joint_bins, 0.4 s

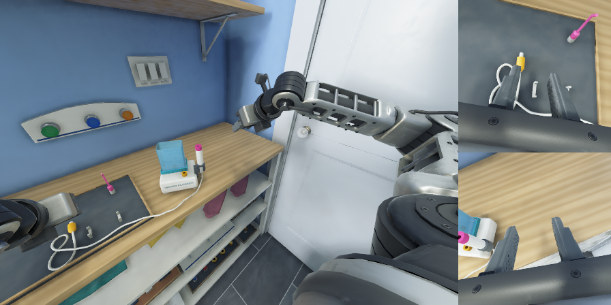R joints 73 86 -56 127 -117 70 49, 467 -365 214, 75 -8 -65, -10 -99 0, 44. L joints 57 35 -57 120 -151 96 66, 508 133 106, 70 2 -71, 5 -100 3, 36. Torso joints 375. Camera 112 -52 418, 68 -49 -55, -59 -81 0

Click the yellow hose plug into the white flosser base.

128 128 128 128 128 128 128 103 138 130 109 115 128 128 146 83 128
